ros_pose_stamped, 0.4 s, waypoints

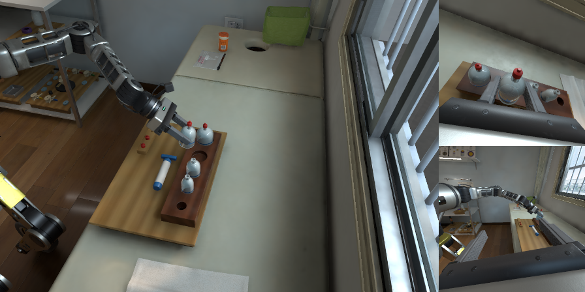R 423 -90 980, -17 98 -7, 95 18 25, 110. L 592 419 826, 79 19 -59, 30 -95 9, 47. Base. Camera 973 -232 1510, -28 66 -69, 90 43 5
right_pose: {position: {x: 0.4233, y: -0.0896, z: 0.9805}, orientation: {x: -0.398, y: -0.613, z: -0.503, w: 0.462}}
right_gripper: {position: 0.1100}
left_pose: {position: {x: 0.5918, y: 0.4191, z: 0.8262}, orientation: {x: -0.877, y: -0.153, z: -0.454, w: 0.030}}
left_gripper: {position: 0.0475}
base: {forward: 0.0000, left: 0.0000, turn_left: 0.000}

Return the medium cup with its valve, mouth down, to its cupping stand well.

right_pose: {position: {x: 0.4234, y: -0.0896, z: 0.9804}, orientation: {x: -0.398, y: -0.613, z: -0.502, w: 0.462}}
left_pose: {position: {x: 0.6239, y: 0.4294, z: 0.7960}, orientation: {x: -0.860, y: -0.099, z: -0.497, w: 0.057}}
left_gripper: {position: 0.0376}
base: {forward: 0.0005, left: -0.0001, turn_left: 0.000}
